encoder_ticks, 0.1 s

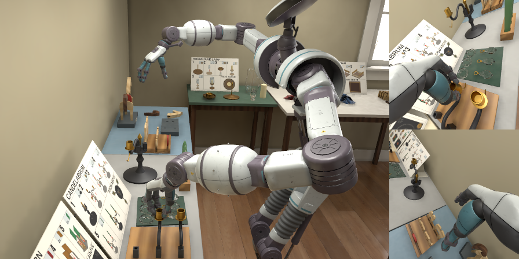R joints -14 98 32 105 107 -54 -16, 623 -489 1171, -1 0 -100, 85 53 0, 119, tips 21 -14 152, 30 130 154, 6 130 154. L joints 68 77 -75 114 76 -37 -7, 576 344 892, 1 3 -100, -72 69 1, 19, tips 21 -37 153, 33 -76 154, 9 -77 154. Torso joints 524. Base. Camera 564 1438 1653, -8 -92 -37, -100 7 4
1884,3166,2414,3244,3266,1438,1865,119,21,-14,152,30,130,154,6,130,154,2825,2922,1192,3347,2909,1626,1967,19,21,-37,153,33,-76,154,9,-77,154,524,0,0,2048

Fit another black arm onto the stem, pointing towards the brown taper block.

1884,3165,2414,3243,3266,1438,1865,119,21,-14,152,30,130,154,6,130,155,2826,2917,1192,3374,2808,1598,2037,4,23,-57,147,32,-67,152,9,-67,150,524,0,0,2048
